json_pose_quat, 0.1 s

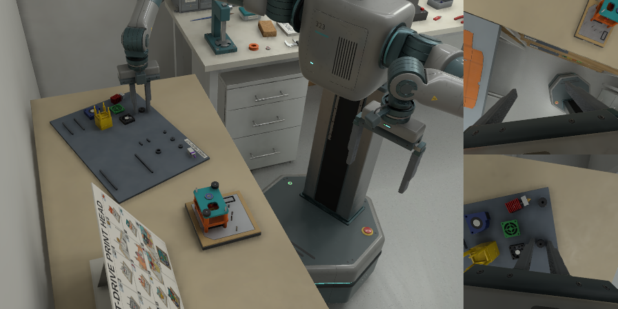R 489 -485 27, -1 -1 -100, -88 47 0, 33. L 454 346 251, 0 0 -100, 0 -100 0, 128. Base. Camera 1342 647 1043, -58 -49 -66, -67 74 4
{"right": {"position": [0.489, -0.485, 0.027], "rotation": [0.004, 0.514, -0.858, 0.001], "gripper": 0.033}, "left": {"position": [0.454, 0.346, 0.251], "rotation": [0.001, -1.000, -0.001, 0.002], "gripper": 0.128}, "base": [0.000, 0.000, 0.000]}

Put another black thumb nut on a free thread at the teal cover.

{"right": {"position": [0.489, -0.485, 0.025], "rotation": [0.003, 0.514, -0.858, 0.002]}, "left": {"rotation": [0.000, -1.000, -0.001, 0.001]}}
